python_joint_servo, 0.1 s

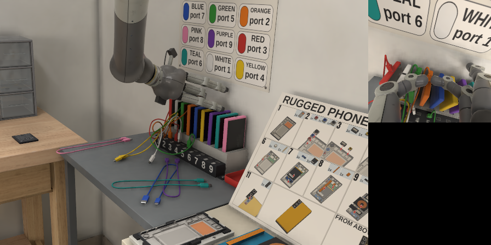R joints 45 70 44 104 28 -60 48, 802 -149 180, 86 -25 -44, -19 -97 16, 4, tips 0 -15 159, 30 95 176, 0 12 160, -30 101 173. Torso joints 916. Base. Camera -263 -810 473, 80 53 -29, 56 -83 4
arm.servo_j([0.781, 1.225, 0.762, 1.816, 0.485, -1.050, 0.829])
arm.gripper.move(0.004)
arm.move_thumb(0.000, -0.015, 0.159)
arm.move_index(0.030, 0.095, 0.176)
arm.move_middle(0.000, 0.012, 0.160)
arm.move_ring(-0.030, 0.101, 0.173)
torso.move(0.916)
base.move(0.000, 0.000, 0.000)

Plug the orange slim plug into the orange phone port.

arm.servo_j([0.798, 1.254, 0.765, 1.797, 0.432, -1.008, 0.853])
arm.gripper.move(0.000)
arm.move_thumb(0.000, -0.002, 0.151)
arm.move_middle(0.000, -0.008, 0.148)
arm.move_ring(-0.030, 0.097, 0.175)
torso.move(0.915)
